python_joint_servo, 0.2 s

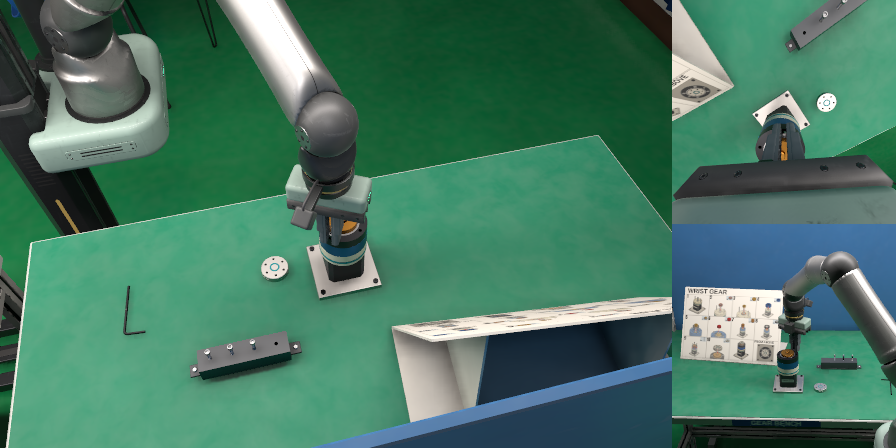R joints 39 40 -21 86 17 56 53, 388 -467 146, 0 0 -100, -88 47 0, 7. Torso joints 522. Camera 291 -962 827, 13 60 -79, 97 -23 -2
arm.servo_j([0.680, 0.706, -0.375, 1.510, 0.290, 0.984, 0.928])
arm.gripper.move(0.007)
torso.move(0.522)

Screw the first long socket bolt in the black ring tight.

arm.servo_j([0.620, 0.711, -0.464, 1.528, 0.359, 0.989, 1.366])
arm.gripper.move(0.000)
